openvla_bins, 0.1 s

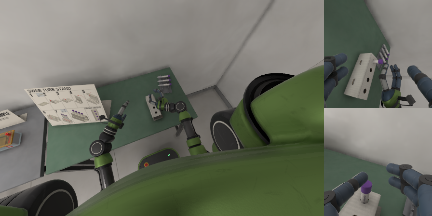R -65 -103 808, -58 -68 45, 76 -64 2, 29, tips 0 -24 145, 12 21 146, -12 23 146. L -219 9 674, 17 -58 80, 42 -69 -59, 93, tips 0 56 146, 12 -55 146, -12 -54 147. Base. Camera 832, 0 -45 -89

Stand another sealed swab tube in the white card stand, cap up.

134 119 129 115 131 143 61 128 128 128 128 128 128 128 128 128 128 128 128 128 128 128 187 128 128 128 128 128 128 128 128 128 128 128 128
